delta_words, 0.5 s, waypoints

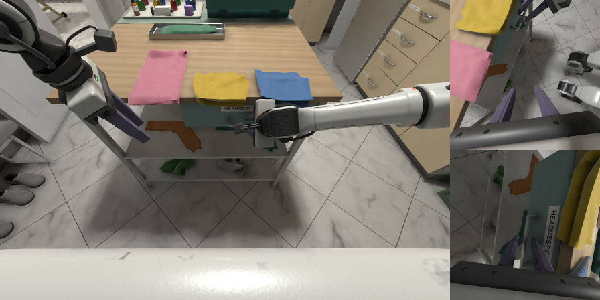R 89 451 425, -14 73 66, -1 -67 74, 34. L -218 322 290, 21 96 17, 50 5 -87, 50. Base. Head 0 55. Camera 1171, 0 82 57, 100 0 0

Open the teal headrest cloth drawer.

R left 2 down 12 away 10 tipaway 0 close 34 L right 0 B500500500
